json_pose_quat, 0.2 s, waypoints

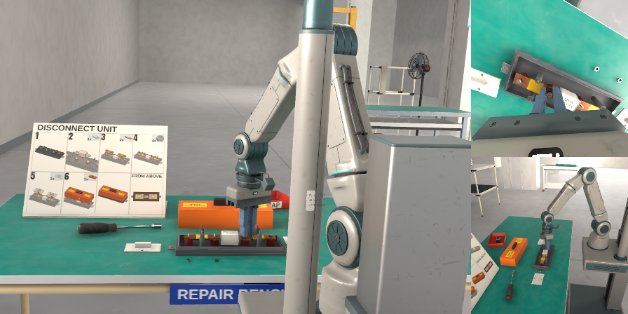R 429 167 901, 0 0 -100, -48 88 0, 13. Base. Camera -860 358 1339, 98 -12 -18, -11 -99 4
{"arm": {"position": [0.429, 0.167, 0.901], "rotation": [0.002, 0.248, -0.969, 0.000], "gripper": 0.013}, "base": [0.000, 0.000, 0.000]}

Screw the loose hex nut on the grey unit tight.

{"arm": {"position": [0.431, 0.163, 0.901], "rotation": [0.003, 0.478, -0.878, -0.004]}}
